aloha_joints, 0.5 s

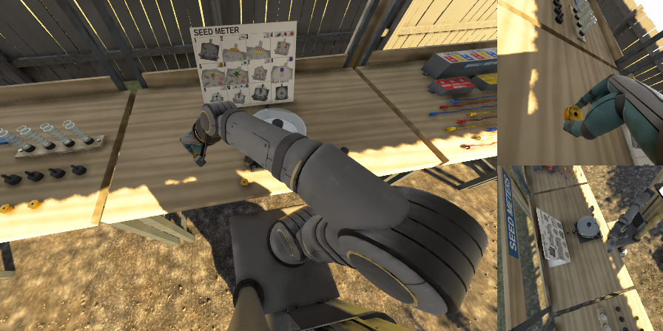R joints -16 -19 17 124 24 39 -29, 328 252 104, 2 2 -100, 64 76 3, 12, tips 13 22 104, 13 55 105, 6 38 53. Torso joints 412. Base. Head -10 58. Camera 7 148 519, 52 -9 -85, -17 -98 0
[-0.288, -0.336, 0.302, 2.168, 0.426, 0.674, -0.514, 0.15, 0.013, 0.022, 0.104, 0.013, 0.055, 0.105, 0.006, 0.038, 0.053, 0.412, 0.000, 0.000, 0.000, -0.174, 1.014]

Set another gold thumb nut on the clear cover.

[-0.287, -0.333, 0.307, 2.165, 0.423, 0.672, -0.508, 0.00, 0.014, 0.036, 0.100, 0.015, 0.042, 0.101, 0.006, 0.038, 0.053, 0.412, 0.001, -0.127, 0.000, -0.174, 1.014]
